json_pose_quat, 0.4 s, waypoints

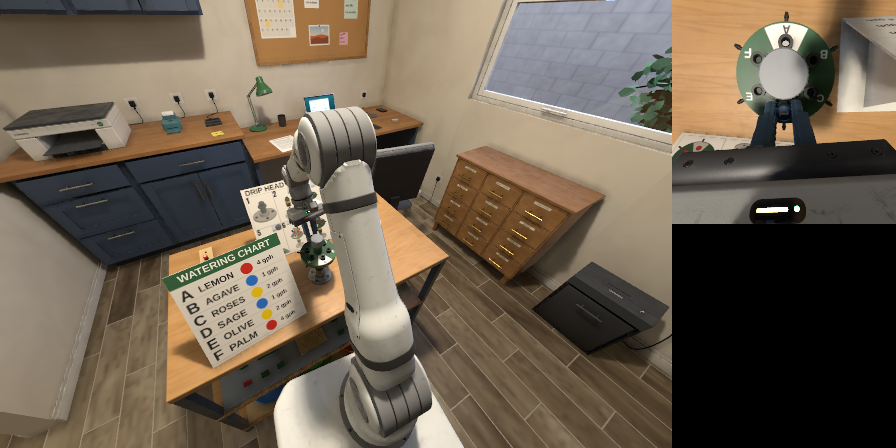R 536 0 181, -28 -8 -96, -26 97 0, 16. Base. Camera 1 120 743, 68 -27 -68, -36 -93 0
{"arm": {"position": [0.536, 0.000, 0.181], "rotation": [0.145, 0.127, -0.981, 0.019], "gripper": 0.016}, "base": [0.000, 0.000, 0.000]}

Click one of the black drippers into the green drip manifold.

{"arm": {"position": [0.536, 0.000, 0.170], "gripper": 0.010}}
